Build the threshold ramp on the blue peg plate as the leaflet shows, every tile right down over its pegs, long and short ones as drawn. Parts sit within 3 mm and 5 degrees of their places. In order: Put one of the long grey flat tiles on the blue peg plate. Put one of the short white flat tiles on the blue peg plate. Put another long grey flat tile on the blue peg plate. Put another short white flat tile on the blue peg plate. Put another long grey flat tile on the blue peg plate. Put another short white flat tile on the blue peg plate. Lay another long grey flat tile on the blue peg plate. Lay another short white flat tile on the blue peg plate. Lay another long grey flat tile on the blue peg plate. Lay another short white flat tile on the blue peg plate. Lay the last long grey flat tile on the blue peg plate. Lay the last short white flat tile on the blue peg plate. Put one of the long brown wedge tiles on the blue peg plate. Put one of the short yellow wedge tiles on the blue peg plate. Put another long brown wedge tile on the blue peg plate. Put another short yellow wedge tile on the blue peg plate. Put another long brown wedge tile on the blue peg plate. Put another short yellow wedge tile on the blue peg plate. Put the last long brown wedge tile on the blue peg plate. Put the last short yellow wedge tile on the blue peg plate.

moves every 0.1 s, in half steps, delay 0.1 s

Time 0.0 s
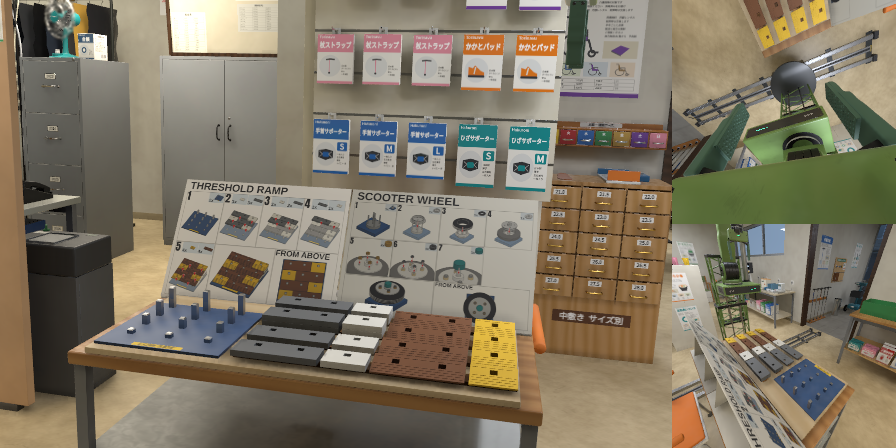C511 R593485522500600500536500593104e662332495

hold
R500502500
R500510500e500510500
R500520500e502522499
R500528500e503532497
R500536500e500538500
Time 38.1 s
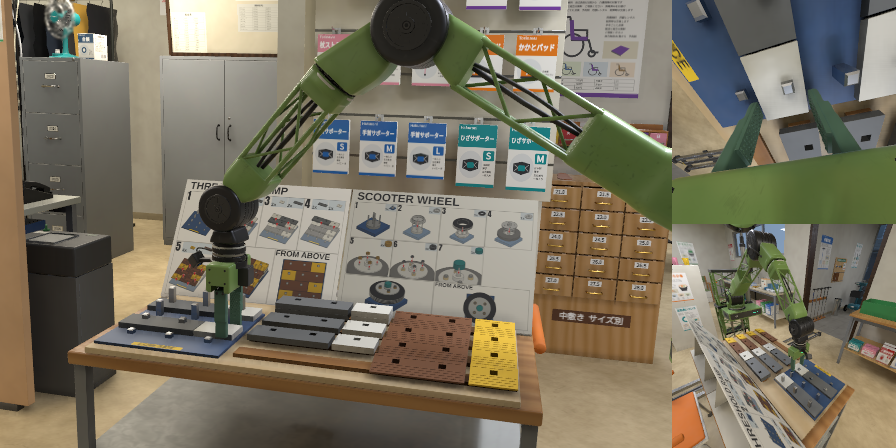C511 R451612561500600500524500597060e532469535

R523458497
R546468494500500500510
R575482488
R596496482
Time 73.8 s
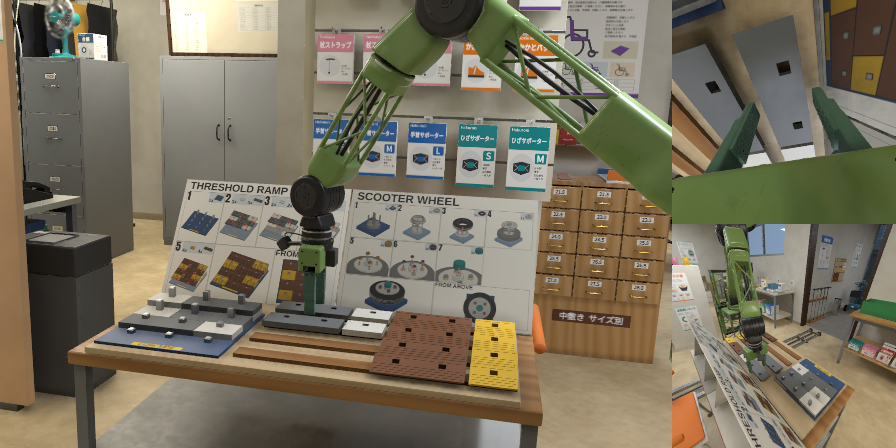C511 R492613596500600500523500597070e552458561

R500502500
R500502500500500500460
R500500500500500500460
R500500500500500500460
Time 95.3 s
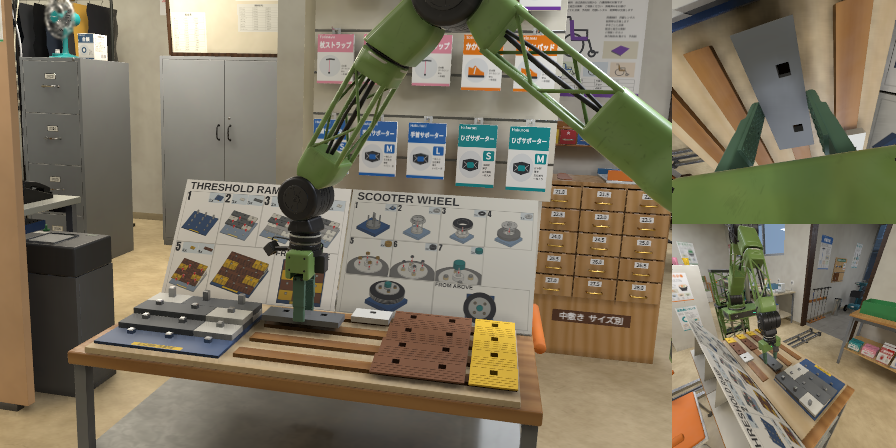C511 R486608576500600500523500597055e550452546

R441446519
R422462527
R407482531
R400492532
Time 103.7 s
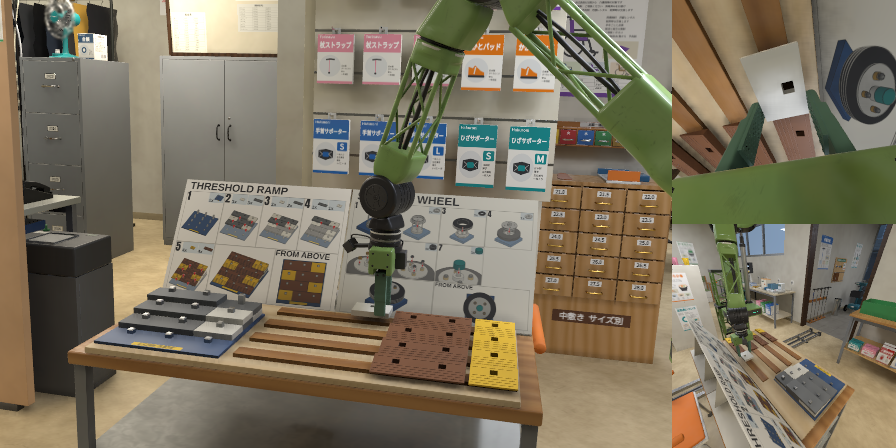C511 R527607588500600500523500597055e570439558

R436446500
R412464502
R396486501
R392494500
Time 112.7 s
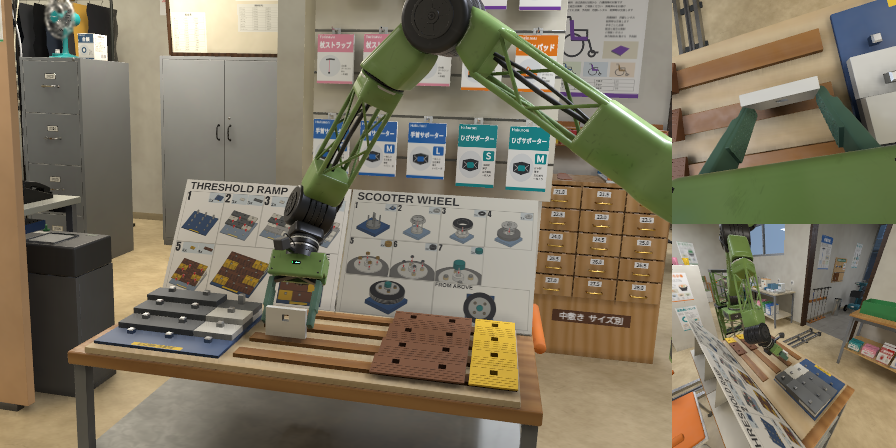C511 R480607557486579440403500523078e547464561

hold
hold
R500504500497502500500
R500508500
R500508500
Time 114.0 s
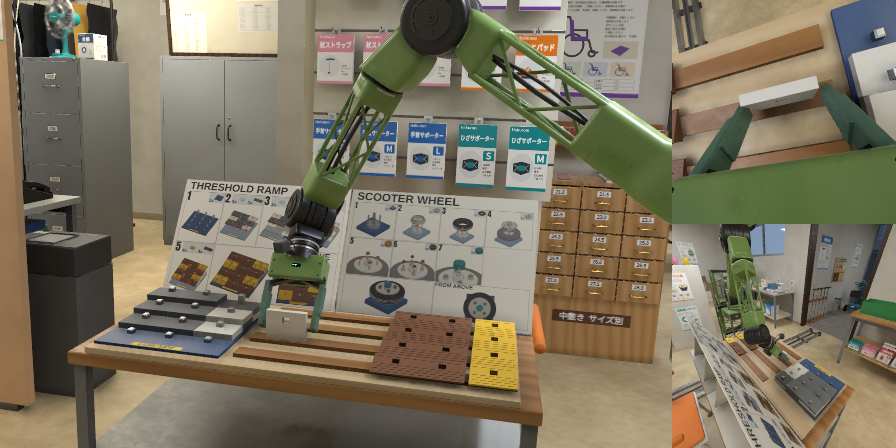C511 R480609557486581443403500524093e547463559

R499500498532500492500
R500500497537500491500
R502502499539500491500
R502502499538500490500
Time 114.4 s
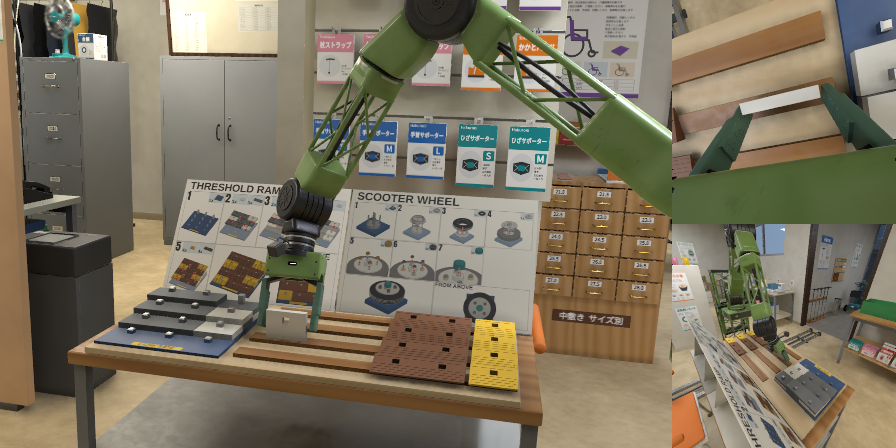C511 R480609557492593464403500524093e547457548

R500498500537500491500
R500500500537500491500
R500502497538498490500
R499502498538498490500
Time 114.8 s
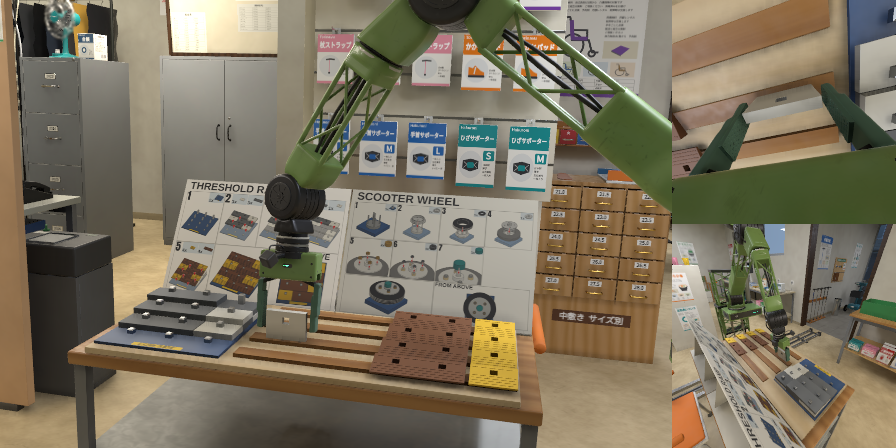C511 R480609557498600491403500524093e545453537

R500500500537500491500
R500500500537500491500
R499500498537500491500
R499500498538500493500
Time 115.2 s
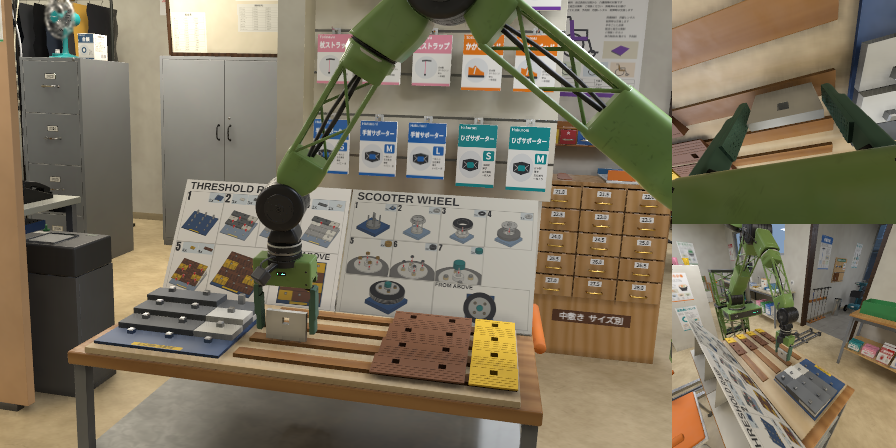C511 R480609557505598518403501523093e541454526

R502500499538500493500
R502502499538500490500
R500502500538500490500
R498500501539500491500
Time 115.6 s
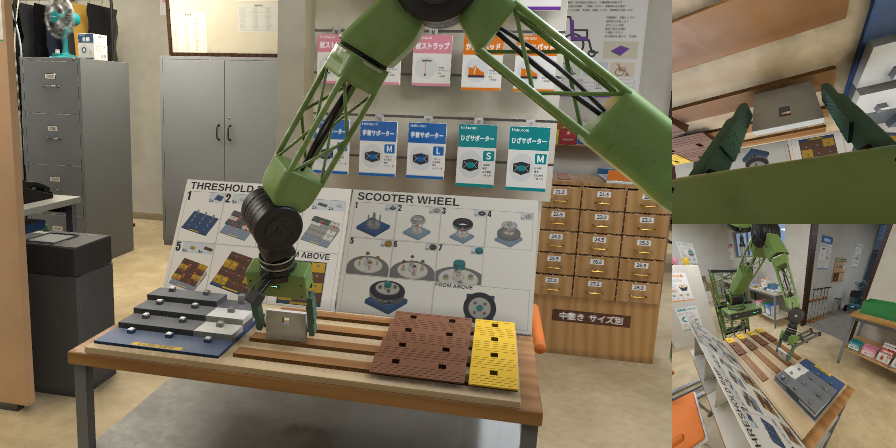C511 R480609556511589544403500523093e535458515

R500498500539500491500
R500500500538500490500
R500500500537500491500
R502500499531500493500
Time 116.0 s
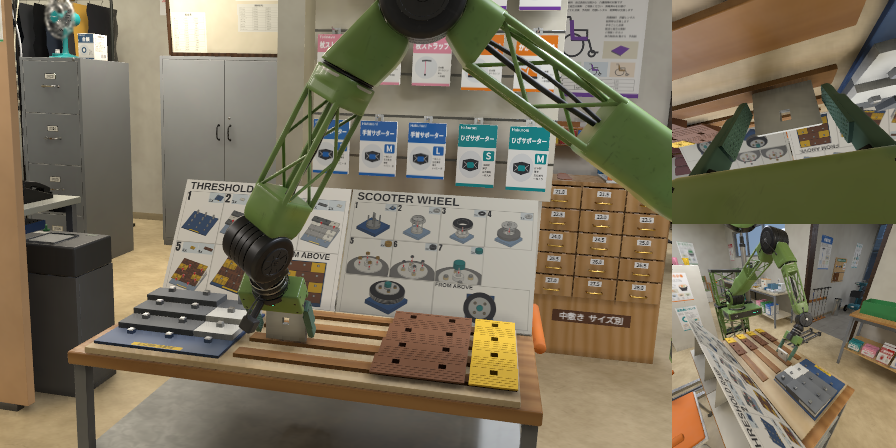C511 R479609556516573567403500523093e528466506

R502500499523500494500
R500500500515500496500
hold
hold
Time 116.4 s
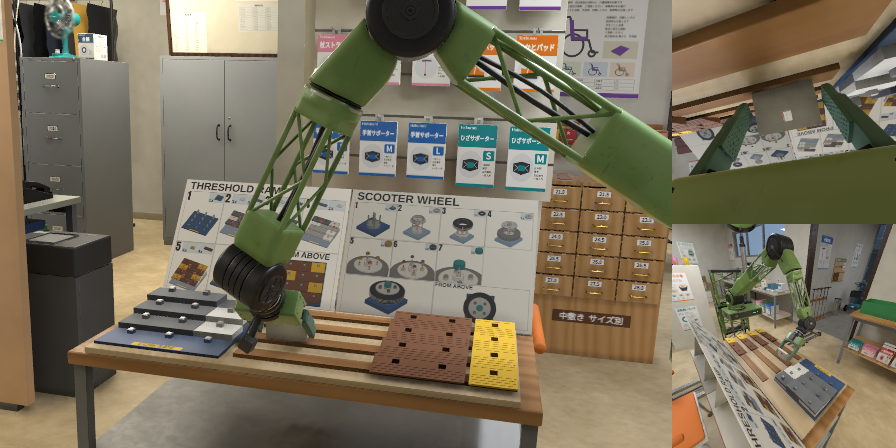C511 R479609556518562577403500523093e525470503

hold
hold
R503500500500500500460
R503498500500500500460
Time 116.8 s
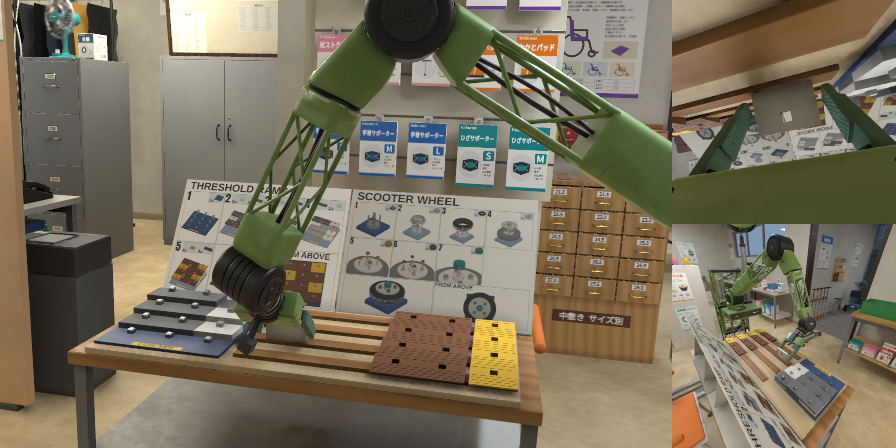C511 R480609556518562577403500523093e525470503

R500496500500500500460
R500494500497500500460
R500494500493502501490
R500494500485502504490
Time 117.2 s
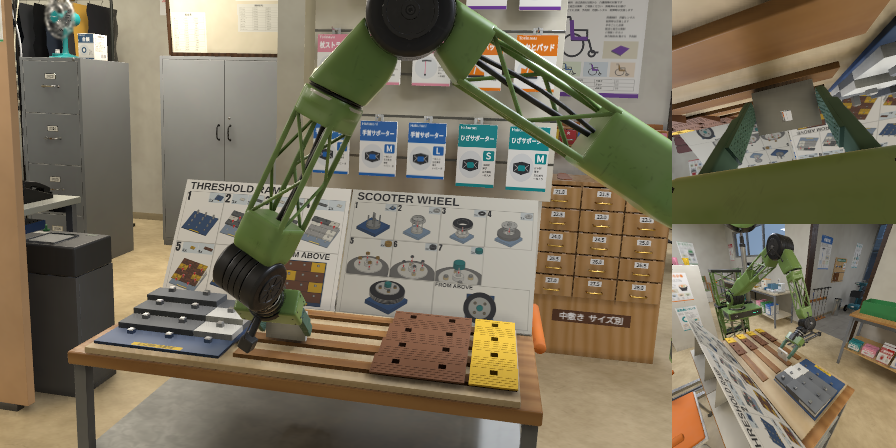C511 R480608556519563575403500524078e526468504

R497494497475500507490
R497494497468498508500
R496494498463500509500
R497496497462500507500
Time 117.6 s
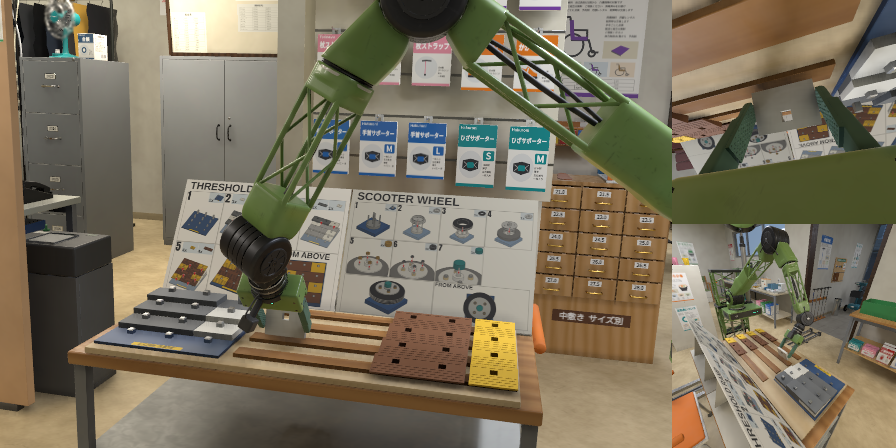C511 R479607556514579559403500524078e533460510

R497496497462500507500
R497498497462500510500
R497500497462500510500
R497498497462500510500
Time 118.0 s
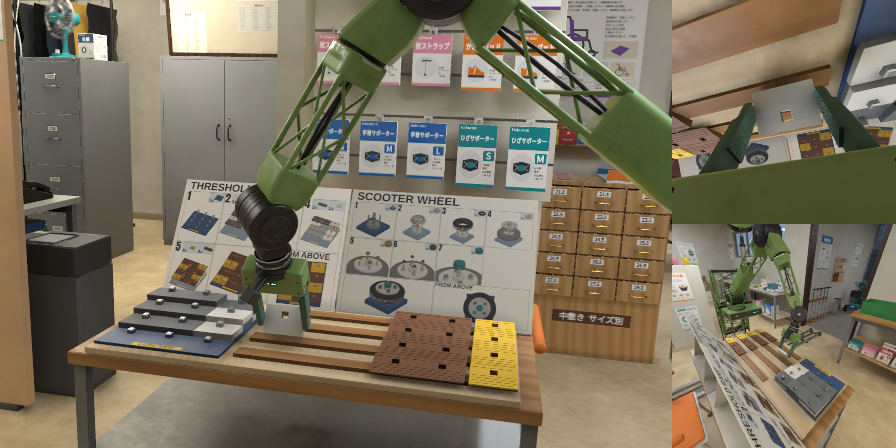C511 R478606555509593535403500523078e539454519

R497502500463500509500
R497500500463500509500
R497502497461500509500
R499504498461500509500
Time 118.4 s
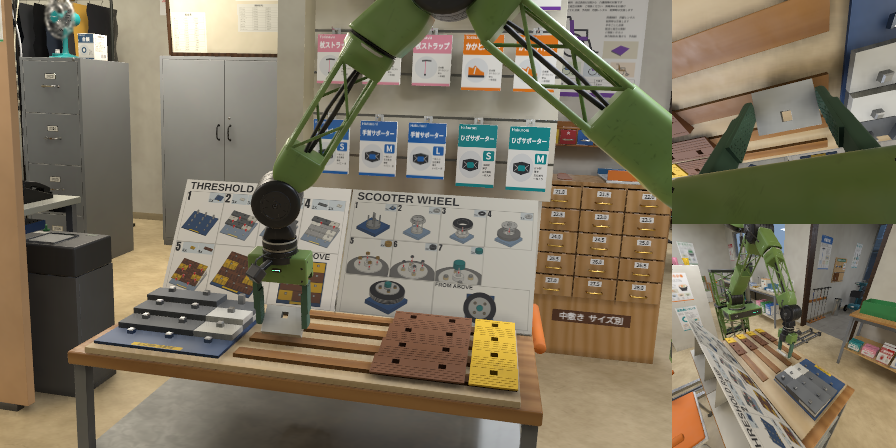C511 R478607554502600508403500523078e544452529

R497506500462500510500
R496506498462500510500
R499506498462500507500
R499508498462500507500
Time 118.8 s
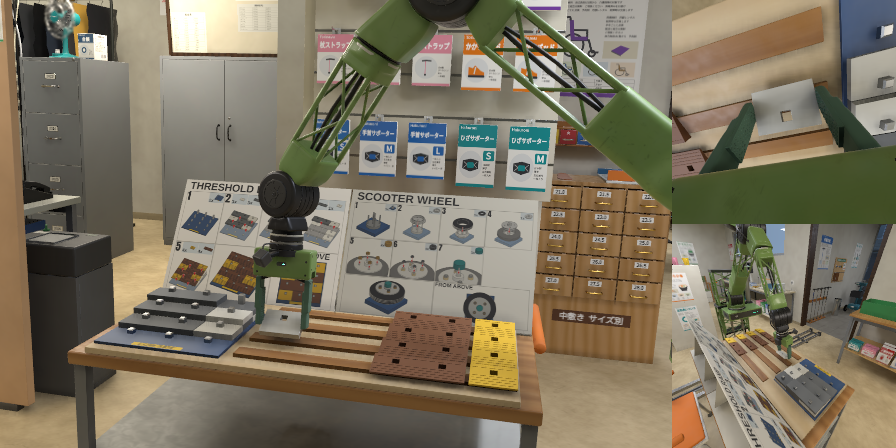C511 R477608554496598480403501523078e546454541

R496508498462500510500
R497508500462500510500
R497508500462500510500
R497512500463500509500
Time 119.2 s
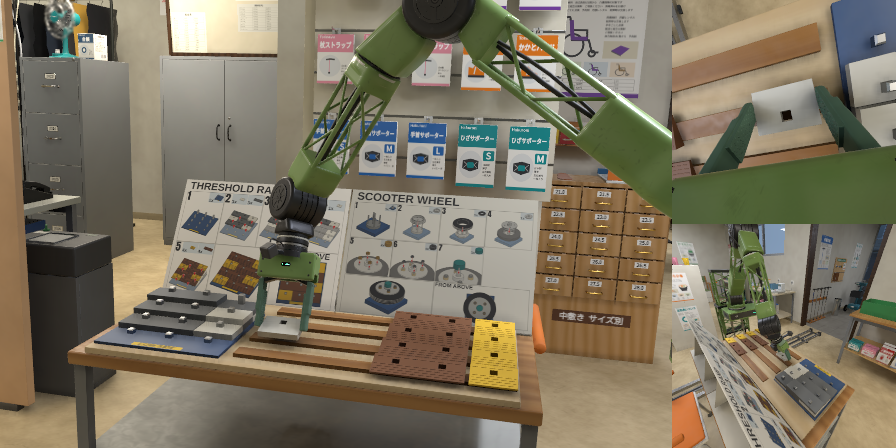C511 R476609554489588454403500523078e545461553

R499510498469500507500
R502506499478500505500
hold
R500500500496500501500
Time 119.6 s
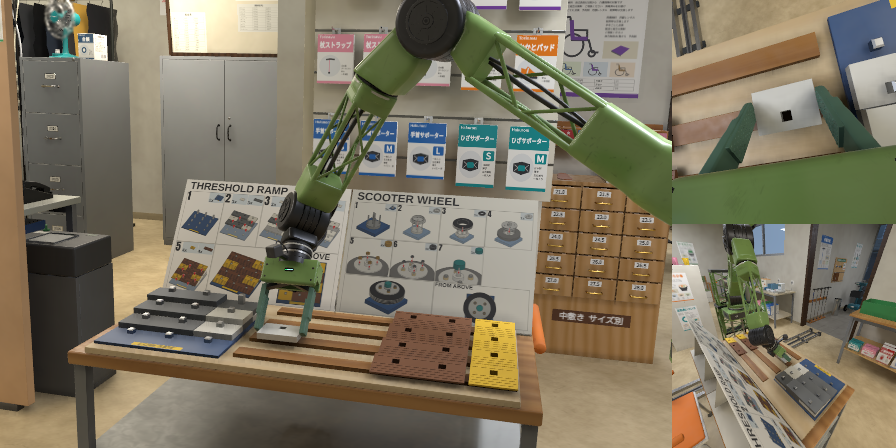C511 R476611554486579440403500523078e545467560

R499500498
hold
hold
hold
R500504500
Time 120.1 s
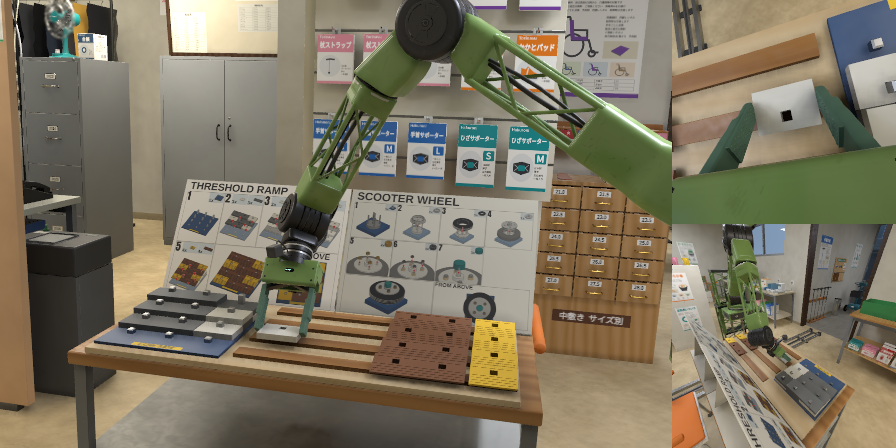C511 R476611554486579440403500523078e544467560

R501506502
R501506502
R500504500501500502510
R499502498501500502508
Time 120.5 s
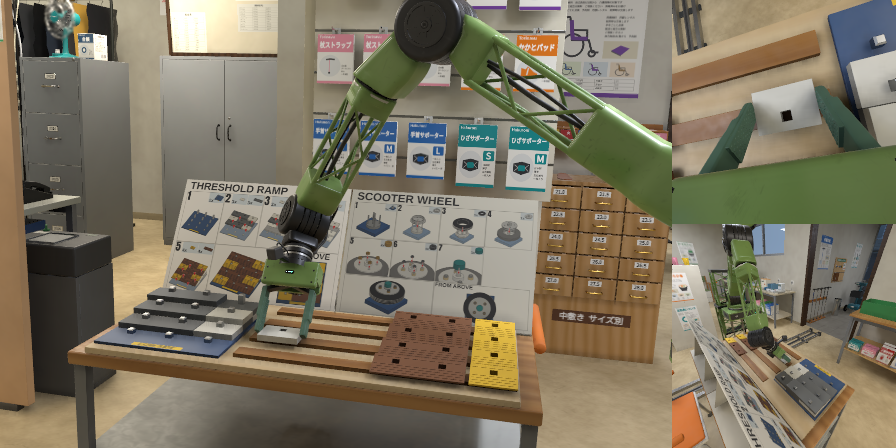C511 R476612554485579440403500523079e544468560

R500500500
hold
hold
R500494500
